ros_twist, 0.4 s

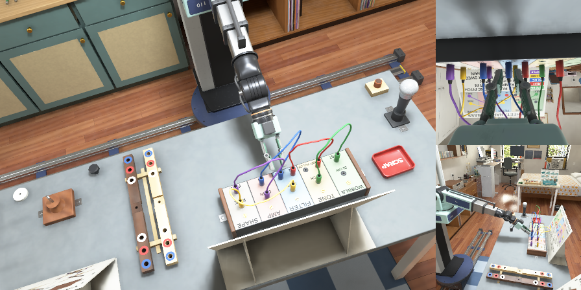R 831 -23 886, 81 0 -59, -1 100 0, 22. Base. Camera 1392 -209 1903, -56 3 -83, 26 96 -14

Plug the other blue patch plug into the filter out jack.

twist: {linear: {x: -0.142, y: -0.001, z: 0.134}, angular: {x: 0.01, y: 0.44, z: 0.00}}
gripper: {position: 0.092}
cmd_vel: {linear: {x: 0.000, y: 0.000}, angular: {z: 0.000}}
